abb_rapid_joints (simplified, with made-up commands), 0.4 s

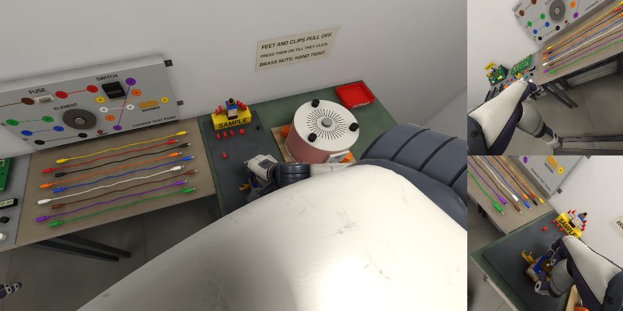R joints -26 56 -29 130 -7 -56 66, 306 -260 850, -1 0 -100, 100 -2 -1, 17, tips 17 24 107, 17 69 108, 6 43 74, -10 40 66, -21 39 59. L joints 45 97 -98 133 -1 -36 90, 319 379 933, 0 0 -100, -100 0 0, 96, tips 15 12 123, 21 -106 124, 4 -106 125, -13 -107 122, -28 -104 102. Torso joints 830. Base. Head -34 60. Camera 104 -37 1524, 41 -28 -87, -56 -83 0
T_ROB_R: MoveAbsJ [-25.7,55.9,-29.4,129.7,-7.5,-55.7,66.1], v10, fine, tool0;
T_ROB_R: g_MoveTo 17.1;
T_ROB_R: Set_thumb [17.0,24.1,106.6];
T_ROB_R: Set_index [17.0,69.2,107.5];
T_ROB_R: Set_middle [6.2,43.2,74.0];
T_ROB_R: Set_ring [-10.0,40.1,65.8];
T_ROB_R: Set_little [-21.3,39.2,59.0];
T_ROB_L: MoveAbsJ [44.6,97.3,-98.4,132.9,-1.3,-35.7,90.0], v10, fine, tool0;
T_ROB_L: g_MoveTo 96.0;
T_ROB_L: Set_thumb [15.1,12.0,123.1];
T_ROB_L: Set_index [21.1,-105.7,124.2];
T_ROB_L: Set_middle [4.0,-106.2,125.3];
T_ROB_L: Set_ring [-12.5,-106.9,121.5];
T_ROB_L: Set_little [-28.1,-104.4,102.2];
Set_torso [829.6];
Set_base [0.0,0.0,0.0];
Set_head [-34.1,60.3];

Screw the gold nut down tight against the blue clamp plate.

T_ROB_R: MoveAbsJ [-7.4,74.0,-47.3,123.4,19.0,-24.9,32.0], v200, fine, tool0;
T_ROB_R: g_MoveTo 17.6;
T_ROB_R: Set_thumb [16.3,23.2,107.2];
T_ROB_R: Set_index [16.9,69.3,107.4];
T_ROB_R: Set_middle [6.2,43.7,73.4];
T_ROB_R: Set_ring [-10.0,40.1,66.1];
T_ROB_R: Set_little [-20.9,39.3,59.1];
T_ROB_L: MoveAbsJ [44.6,97.3,-98.5,132.9,-1.4,-35.6,90.1], v10, fine, tool0;
Set_base [0.0,0.2,0.0];
Set_head [-34.2,60.2];
